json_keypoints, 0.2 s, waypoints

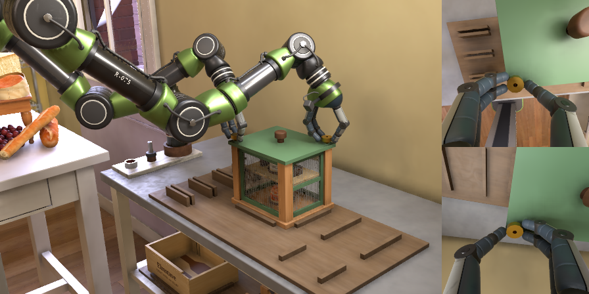R 733 -338 220, 12 6 -99, -31 95 1, 25, tips 0 -23 145, 12 19 146, -12 18 145. L 575 -155 218, 13 -1 -99, -15 -99 -1, 26, tips 0 23 145, 12 -19 146, -12 -20 146. Base. Camera -237 -1290 688, 52 78 -34, 82 -57 -6
{"right": {"points": [718.8, -344.4, 338.5, 740.4, -359.1, 219.2, 726.3, -316.5, 219.9], "thumb": [0.0, -23.1, 144.8], "index": [11.5, 19.5, 145.7], "middle": [-11.5, 18.2, 145.3]}, "left": {"points": [558.6, -153.9, 337.2, 571.1, -177.8, 218.1, 577.9, -132.7, 218.5], "thumb": [0.0, 23.1, 144.7], "index": [11.5, -19.5, 146.1], "middle": [-11.5, -19.6, 145.8]}, "base": [0.0, 0.0, 0.000]}

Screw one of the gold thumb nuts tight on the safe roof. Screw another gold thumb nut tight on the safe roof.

{"right": {"points": [726.2, -353.1, 338.4, 752.4, -350.5, 219.3, 716.5, -326.6, 219.8], "thumb": [0.0, -21.1, 144.8], "index": [11.5, 18.5, 145.7], "middle": [-11.5, 18.2, 146.3]}, "left": {"points": [560.7, -165.0, 337.0, 585.3, -174.0, 218.0, 564.7, -137.5, 218.4], "thumb": [0.0, 19.1, 144.7], "index": [11.5, -15.5, 146.1], "middle": [-11.5, -16.6, 145.8]}, "base": [0.3, -0.3, 0.000]}
